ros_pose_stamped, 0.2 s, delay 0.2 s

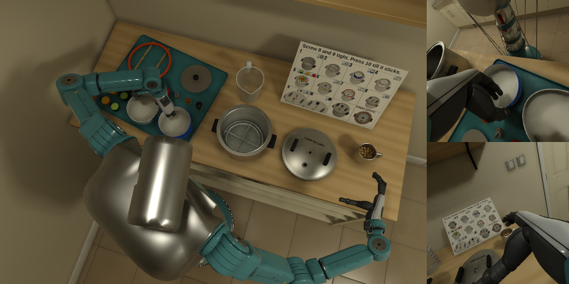R 514 -434 219, 22 88 -42, 97 -23 3, 96, tips 15 -30 113, 21 123 113, 4 123 114. L 290 352 106, 4 37 -93, 9 92 38, 31, tips 14 -22 124, 21 -69 126, 4 -68 126. Base. Camera 60 -233 1395, 19 24 -95, 67 -74 -5
right_pose: {position: {x: 0.5144, y: -0.4341, z: 0.2188}, orientation: {x: -0.657, y: -0.530, z: -0.428, w: 0.323}}
right_gripper: {position: 0.0960}
right_thumb: {thumb_x: 0.0152, thumb_y: -0.0296, thumb_z: 0.1127}
right_index: {index_x: 0.0208, index_y: 0.1226, index_z: 0.1129}
right_middle: {middle_x: 0.0037, middle_y: 0.1230, middle_z: 0.1141}
left_pose: {position: {x: 0.2897, y: 0.3518, z: 0.1063}, orientation: {x: 0.050, y: 0.980, z: 0.191, w: 0.011}}
left_gripper: {position: 0.0314}
left_thumb: {thumb_x: 0.0145, thumb_y: -0.0222, thumb_z: 0.1243}
left_index: {index_x: 0.0212, index_y: -0.0688, index_z: 0.1257}
left_middle: {middle_x: 0.0037, middle_y: -0.0684, middle_z: 0.1258}
base: {forward: 0.0000, left: 0.0000, turn_left: 0.000}

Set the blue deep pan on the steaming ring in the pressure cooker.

right_index: {index_x: 0.0208, index_y: 0.1226, index_z: 0.1128}
right_middle: {middle_x: 0.0038, middle_y: 0.1231, middle_z: 0.1138}
left_pose: {position: {x: 0.2897, y: 0.3516, z: 0.1064}, orientation: {x: 0.049, y: 0.980, z: 0.191, w: 0.011}}
left_gripper: {position: 0.0099}
left_thumb: {thumb_x: 0.0137, thumb_y: -0.0163, thumb_z: 0.1243}
left_index: {index_x: 0.0202, index_y: -0.0382, index_z: 0.1122}
left_middle: {middle_x: 0.0055, middle_y: -0.0392, middle_z: 0.1087}
